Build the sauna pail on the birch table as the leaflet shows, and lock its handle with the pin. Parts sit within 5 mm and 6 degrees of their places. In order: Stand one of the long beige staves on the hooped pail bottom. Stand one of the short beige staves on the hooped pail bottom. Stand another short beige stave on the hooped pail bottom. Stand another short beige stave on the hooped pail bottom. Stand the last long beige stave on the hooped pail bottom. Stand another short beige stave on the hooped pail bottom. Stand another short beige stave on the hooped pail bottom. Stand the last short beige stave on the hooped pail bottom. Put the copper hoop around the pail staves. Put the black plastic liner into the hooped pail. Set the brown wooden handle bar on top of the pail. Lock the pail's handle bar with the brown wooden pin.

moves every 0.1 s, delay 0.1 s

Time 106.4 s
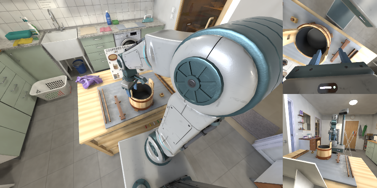C551 R481614347502600505444505417058e521518275 E482551

R477504482498520501500
R477518483498519501500
R477531484499519501500
R479542485499517501500
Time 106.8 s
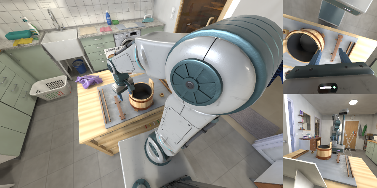C551 R471621339502600502423503437058e518518279 E482551

R482549486499515502500
R485553488499513502500
R487553491499511501500
R489551492500508501500
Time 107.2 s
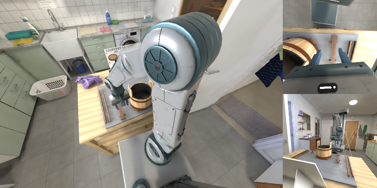C551 R464642334501600500412501453058e508520292 E482551

R491546494500506501500
R494535495500505501500
R497523497500503501500
R499511498
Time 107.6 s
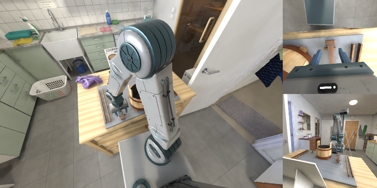C551 R461659332500600500408500460058e498525302 E482551

R500503500
hold
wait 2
R502505495
R504510491
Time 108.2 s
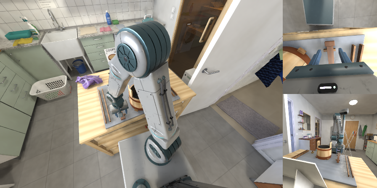C551 R461659332499600500408500460058e497525303 E482551

R505514489
R504515490
R502514493
R501512497
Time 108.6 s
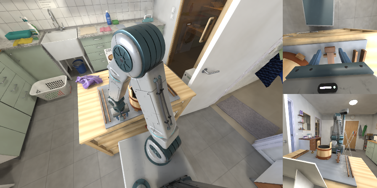C551 R463665328500600500408500460058e494527305 E482551

R501507499
hold
hold
R500500500500500501460
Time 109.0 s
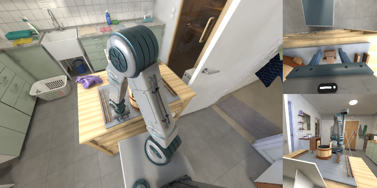C551 R463667327499600500408500460058e492528306 E482551

R500500500500500500460
R500500500500500500460
R500500500500500500490
R500500500500500500490
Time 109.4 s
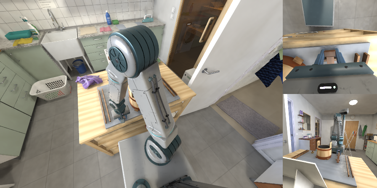C551 R463667327499600500408499460035e492528306 E482551

R500499500500500500490
hold
hold
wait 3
R501492500
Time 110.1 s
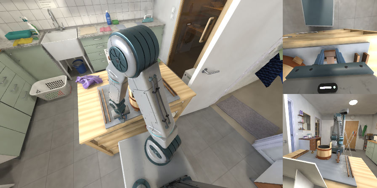C551 R463667327499600500408499460035e492528306 E482551

R501483500
R501481500
R500485500
R500492501
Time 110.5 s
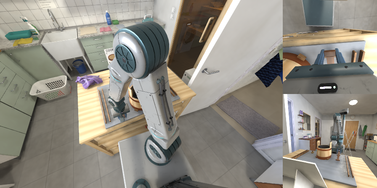C551 R463661327499600500408499460035e498525301 E482551

hold
R500499500
hold
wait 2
R495497501500505500500
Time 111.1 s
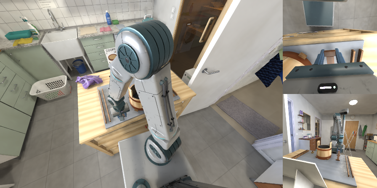C551 R463660327499600500408499460035e498524301 E482551

R490492501500509500500
R485487501500513500500
R483485502500517500500
R481483502500519500500
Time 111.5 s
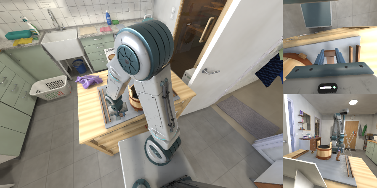C551 R458656328499600500403499474035e498524298 E482551

R479483502500519500500
R479483502500518500500
R480483503500518500500
R480483503500519500500
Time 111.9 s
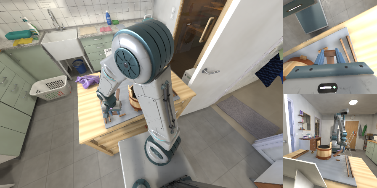C551 R449649329499600500400499502035e497523295 E482551

R480483502500519500500
R480484502500518500500
R480484502500518500500
R481484503500519500500
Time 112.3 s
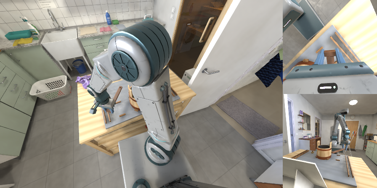C551 R441642330499600500404500529035e496524294 E482551

R480484502501519500500
R480485502501518500500
R480487503500518500500
R481489504500519501500
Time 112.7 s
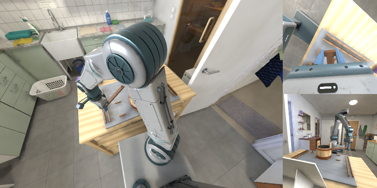C551 R432635331500600500416500554035e493524294 E482551

R481490504500519500500
R481492503500519500500
R481493504500518500500e486504498
R482495504500518500500e486505498
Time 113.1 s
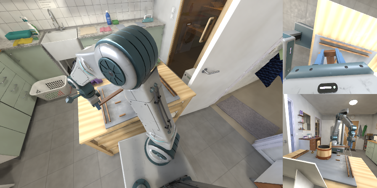C551 R424631333499600500435500576035e488526294 E482551

R483496504501518500500
R487497505501517500500
R492496506500514500500
R502497507500508501500
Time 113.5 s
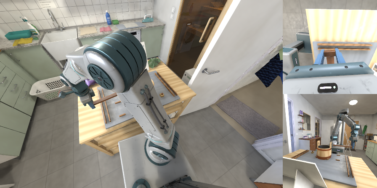C551 R418630335499600500456499590035e484528294 E482551

R511499507500503500500
R510500504500501500500
hold
hold
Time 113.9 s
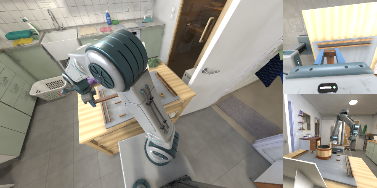C551 R420629337499600500461499592035e485527294 E482551

hold
hold
R503500501
R506500502
R508500503
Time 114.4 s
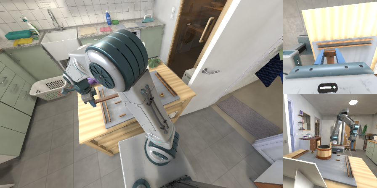C551 R421629337499600500461499592035e486527294 E482551

R508500504
R508500504
R508500503
R508500503
